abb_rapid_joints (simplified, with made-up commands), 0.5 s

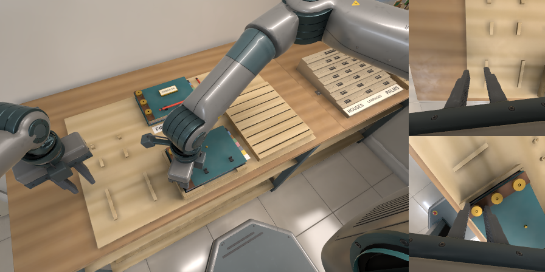R joints 88 -15 -113 93 -93 68 -118, 412 207 75, 0 0 -100, 73 -68 0, 31. L joints 88 72 -104 111 83 -75 -132, 505 461 121, 0 0 -100, 15 -99 0, 33. Torso joints 794. Base. Camera 190 310 695, 45 -30 -84, -47 -88 6
T_ROB_R: MoveAbsJ [88.4,-14.8,-112.9,92.9,-93.3,67.7,-118.3], v10, fine, tool0;
T_ROB_R: g_MoveTo 31.3;
T_ROB_L: MoveAbsJ [87.7,72.3,-104.3,110.5,83.3,-74.7,-132.2], v10, fine, tool0;
T_ROB_L: g_MoveTo 32.9;
Set_torso [794.1];
Set_base [0.0,0.0,0.0];

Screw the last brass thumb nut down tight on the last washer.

T_ROB_R: MoveAbsJ [88.7,-15.0,-113.3,92.7,-92.6,67.1,-169.0], v10, fine, tool0;
T_ROB_R: g_MoveTo 14.3;
Set_base [0.1,0.0,0.0];
